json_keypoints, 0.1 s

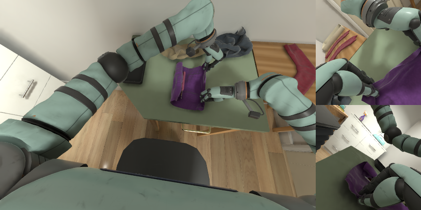R 396 -143 784, 2 34 -94, 7 94 34, 0, tips 11 32 106, 17 40 105, 3 39 106. L 529 -145 826, 0 3 -100, 9 100 3, 0, tips 14 -35 106, 19 -45 106, 3 -39 105. Base. Camera 207 8 1203, 33 8 -94, 13 -99 -4
{"right": {"points": [394.6, -183.9, 896.7, 395.7, -152.1, 780.6, 397.2, -133.4, 787.4], "thumb": [11.0, 31.7, 105.6], "index": [16.9, 40.3, 104.7], "middle": [2.7, 39.0, 105.8]}, "left": {"points": [529.4, -148.5, 945.4, 529.9, -134.9, 825.8, 528.1, -154.8, 825.2], "thumb": [13.8, -35.0, 105.7], "index": [19.3, -44.6, 106.3], "middle": [3.2, -38.6, 105.0]}, "base": [0.0, 0.0, 0.000]}

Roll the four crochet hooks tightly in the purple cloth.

{"right": {"points": [394.3, -182.5, 900.5, 395.5, -151.2, 784.3, 396.9, -132.5, 791.0], "thumb": [13.9, 48.7, 99.8], "index": [16.5, 33.0, 101.5], "middle": [3.7, 34.0, 103.0]}, "left": {"points": [529.2, -146.6, 946.6, 529.7, -133.0, 826.9, 527.9, -152.9, 826.3], "thumb": [14.0, -52.7, 100.3], "index": [17.3, -34.4, 102.9], "middle": [3.7, -35.9, 103.3]}, "base": [0.0, 0.2, 0.000]}
